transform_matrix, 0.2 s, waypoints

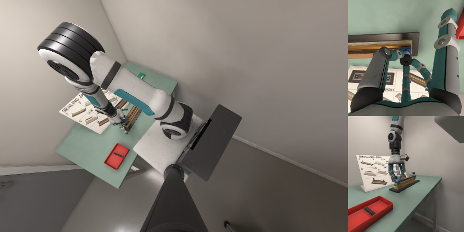R 453 143 97, -1 0 -100, 72 70 0, 24, tips 0 -20 146, 100 -33 140, 12 16 146, -12 17 146, -94 -31 143. Base. Camera -25 143 927, 21 -29 -93, -81 -59 0
matrix: -0.699 0.715 -0.007 0.453 0.715 0.699 0.002 0.143 0.007 -0.003 -1.000 0.097; gripper: 0.024; thumb: 0.000 -0.020 0.146; index: 0.100 -0.033 0.140; middle: 0.012 0.016 0.146; ring: -0.012 0.017 0.146; little: -0.094 -0.031 0.143
base: 0.000 0.000 0.000

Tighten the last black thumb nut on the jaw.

matrix: 0.079 0.997 0.003 0.453 0.997 -0.079 0.001 0.143 0.001 0.003 -1.000 0.097; gripper: 0.010; thumb: 0.000 -0.011 0.142; middle: 0.007 0.011 0.143; ring: -0.008 0.010 0.142; little: -0.089 -0.029 0.145
